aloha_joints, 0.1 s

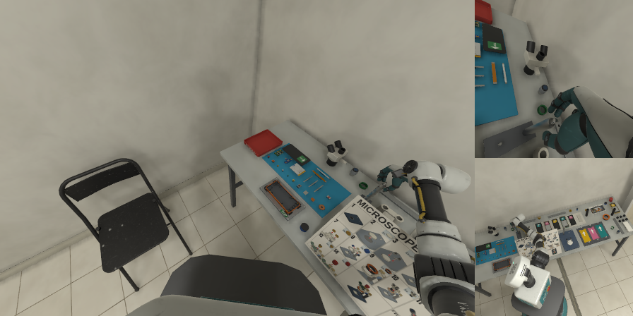R joints 25 42 65 45 -59 -12, 517 -565 164, 0 0 -100, 99 -10 0, 33, tips 15 22 124, 24 70 125, 6 71 125, -10 40 66, -22 39 59. Torso joints 443. Base. Camera 69 2 783, 65 7 -76, 10 -99 0
[0.437, 0.730, 1.133, 0.780, -1.031, -0.217, 0.34, 0.015, 0.022, 0.124, 0.024, 0.070, 0.125, 0.006, 0.071, 0.125, -0.010, 0.040, 0.066, -0.022, 0.039, 0.059, 0.443, 0.000, 0.000, 0.000]

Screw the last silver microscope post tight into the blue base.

[0.435, 0.723, 1.123, 0.777, -1.019, -0.224, 0.35, 0.015, 0.022, 0.124, 0.024, 0.070, 0.125, 0.006, 0.070, 0.125, -0.010, 0.040, 0.066, -0.022, 0.039, 0.059, 0.443, 0.000, 0.000, 0.000]
